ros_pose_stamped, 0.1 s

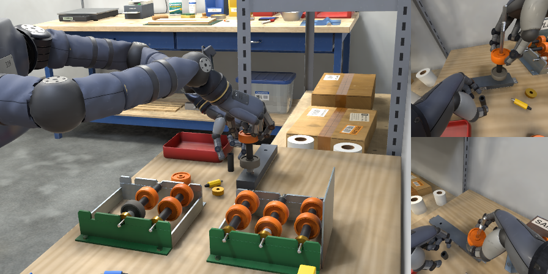R 678 65 128, -2 41 -91, 100 6 0, 42, tips 15 16 124, 24 74 125, 6 74 125, -10 40 65, -22 39 58. L 623 142 41, 4 -46 -89, -100 -7 0, 18, tips 15 -24 124, 15 -70 125, 6 -43 73, -10 -41 64, -21 -39 58. Base. Camera 805 -1070 523, -19 92 -33, 98 18 -4
right_pose: {position: {x: 0.6781, y: 0.0650, z: 0.1280}, orientation: {x: -0.670, y: -0.712, z: -0.145, w: 0.150}}
right_gripper: {position: 0.0424}
right_thumb: {thumb_x: 0.0149, thumb_y: 0.0163, thumb_z: 0.1243}
right_index: {index_x: 0.0236, index_y: 0.0736, index_z: 0.1254}
right_middle: {middle_x: 0.0063, middle_y: 0.0738, middle_z: 0.1250}
right_ring: {ring_x: -0.0096, ring_y: 0.0405, ring_z: 0.0646}
right_little: {little_x: -0.0216, little_y: 0.0392, little_z: 0.0583}
left_pose: {position: {x: 0.6232, y: 0.1421, z: 0.0415}, orientation: {x: 0.712, y: -0.661, z: 0.174, w: 0.160}}
left_gripper: {position: 0.0183}
left_thumb: {thumb_x: 0.0154, thumb_y: -0.0236, thumb_z: 0.1244}
left_index: {index_x: 0.0153, index_y: -0.0705, index_z: 0.1251}
left_middle: {middle_x: 0.0063, middle_y: -0.0434, middle_z: 0.0729}
left_ring: {ring_x: -0.0098, ring_y: -0.0413, ring_z: 0.0638}
left_little: {little_x: -0.0214, little_y: -0.0394, little_z: 0.0580}
base: {forward: 0.0000, left: 0.0000, turn_left: 0.000}

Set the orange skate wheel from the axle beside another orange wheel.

right_pose: {position: {x: 0.6792, y: 0.0657, z: 0.1476}, orientation: {x: -0.670, y: -0.712, z: -0.145, w: 0.150}}
right_gripper: {position: 0.0268}
right_thumb: {thumb_x: 0.0161, thumb_y: 0.0284, thumb_z: 0.1225}
right_index: {index_x: 0.0233, index_y: 0.0676, index_z: 0.1246}
right_middle: {middle_x: 0.0061, middle_y: 0.0689, middle_z: 0.1241}
right_ring: {ring_x: -0.0096, ring_y: 0.0405, ring_z: 0.0619}
right_little: {little_x: -0.0204, little_y: 0.0400, little_z: 0.0553}
left_pose: {position: {x: 0.6231, y: 0.1421, z: 0.0415}, orientation: {x: 0.712, y: -0.661, z: 0.174, w: 0.160}}
left_gripper: {position: 0.0182}
left_thumb: {thumb_x: 0.0155, thumb_y: -0.0228, thumb_z: 0.1244}
left_index: {index_x: 0.0152, index_y: -0.0696, index_z: 0.1255}
left_middle: {middle_x: 0.0063, middle_y: -0.0433, middle_z: 0.0742}
left_ring: {ring_x: -0.0099, ring_y: -0.0405, ring_z: 0.0650}
left_little: {little_x: -0.0208, little_y: -0.0389, little_z: 0.0592}
base: {forward: 0.0001, left: 0.0000, turn_left: 0.000}
